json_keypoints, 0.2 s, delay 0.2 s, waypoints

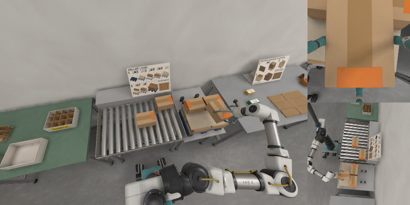R 382 -679 215, 41 6 -91, -33 -92 -21, 121, tips 0 -70 200, 62 38 200, -50 31 200. Base. Head -12 57. Camera 76 -28 1067, 53 -11 -84, -21 -98 -1
{"arm": {"points": [332.8, -686.2, 324.3, 405.6, -613.9, 230.2, 358.5, -743.7, 200.1], "thumb": [0.0, -69.6, 199.5], "index": [62.1, 37.6, 200.0], "middle": [-50.3, 30.7, 199.8]}, "base": [0.0, 0.0, 0.000], "head": [-0.209, 0.993]}

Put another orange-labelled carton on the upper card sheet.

{"arm": {"points": [327.3, -754.7, 278.6, 400.8, -692.6, 183.0, 354.4, -807.4, 156.6], "thumb": [0.0, -34.5, 198.8], "index": [15.8, 4.9, 195.1], "middle": [-7.7, 6.2, 191.9]}, "base": [0.0, 0.5, 0.000], "head": [-0.197, 0.994]}
